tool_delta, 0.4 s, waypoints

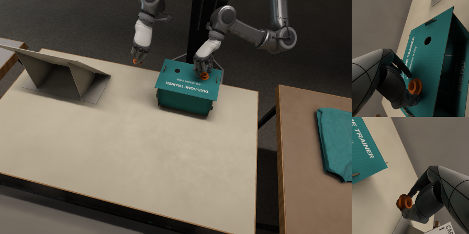R -146 576 575, -44 90 -4, 2 -4 -100, 17, tips 14 25 134, 17 68 136, 7 49 68, -11 47 60. L 146 634 555, 19 93 -32, 81 4 59, 29, tips 13 -19 134, 17 -79 136, 7 -48 71, -11 -45 63. Base. Camera 797, 3 89 46, 100 -3 0

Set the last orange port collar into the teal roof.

R502500499500500500485t502509498i501491498m500499500r500499501 L448496467505518500513t499508500i499489500m500501508r500501508 B500500500
